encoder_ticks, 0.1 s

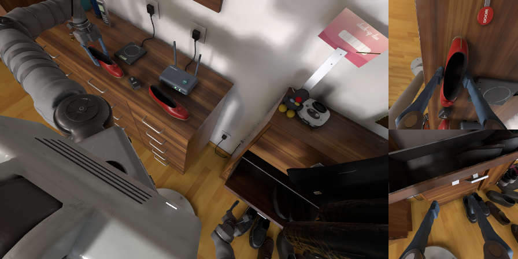R joints 6 34 -65 88 -24 -52 -78, 437 -186 551, 76 5 -65, 11 -99 6, 78. L joints 80 109 -102 65 -94 92 -145, 166 803 884, 7 -18 -98, 93 36 0, 47. Camera 107 -50 1621, 31 34 -89, 84 -54 9
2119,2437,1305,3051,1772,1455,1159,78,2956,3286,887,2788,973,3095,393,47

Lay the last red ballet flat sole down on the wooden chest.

2143,2413,1304,3024,1784,1458,1144,78,2957,3287,886,2788,973,3093,393,36
